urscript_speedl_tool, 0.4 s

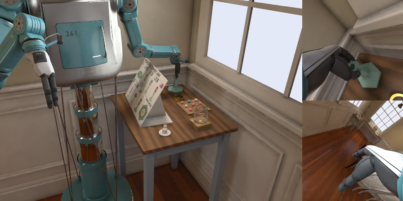R -312 347 706, 0 100 0, 46 0 -89, 96, tips 15 -12 123, 21 106 124, 4 106 125. L 187 647 1652, 0 100 0, -20 0 -98, 32, tips 16 -24 124, 22 -70 125, 3 -73 124. Base. Camera 1559, 0 46 89, 100 -1 0

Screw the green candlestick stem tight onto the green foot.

speedl(in_tool([0.000, 0.000, 0.000, 0.00, 0.00, 0.00]), a=5) # right
rq_move(0) # right
set_thumb([0.000, 0.000, 0.000]) # right
set_index([0.000, 0.000, 0.000]) # right
set_middle([0.000, 0.000, 0.000]) # right
speedl(in_tool([-0.001, 0.002, 0.007, 0.01, -0.01, 1.16]), a=5) # left
rq_move(211) # left
set_thumb([0.003, -0.008, -0.004]) # left
set_index([0.000, 0.003, 0.000]) # left
set_middle([0.000, 0.007, -0.003]) # left
set_base([0.000, 0.000, 0.000])
